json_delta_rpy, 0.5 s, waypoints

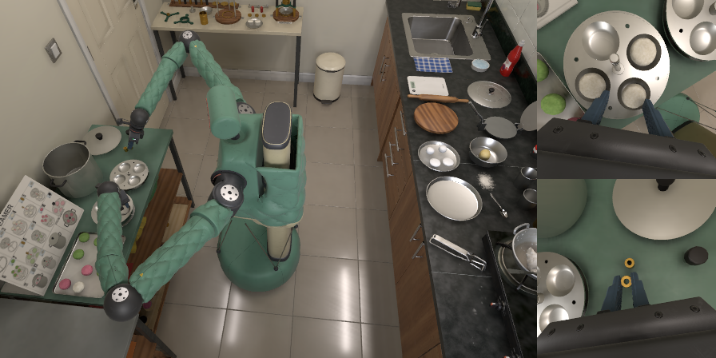R 678 -185 829, 48 14 -87, 26 -97 -1, 17. L 586 230 855, 18 -19 -97, -72 -70 0, 58. Base. Camera -198 1069 2274, 7 -60 -80, -100 -9 -2

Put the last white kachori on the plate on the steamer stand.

{"right": {"position": {"x": -9.5, "y": 34.0, "z": 125.5}, "rotation": {"roll": -0.5, "pitch": -0.1, "yaw": 10.1}, "grip": 0.00}, "left": {"position": {"x": 32.6, "y": 140.9, "z": 13.2}, "rotation": {"roll": 4.1, "pitch": 4.3, "yaw": 0.4}}}
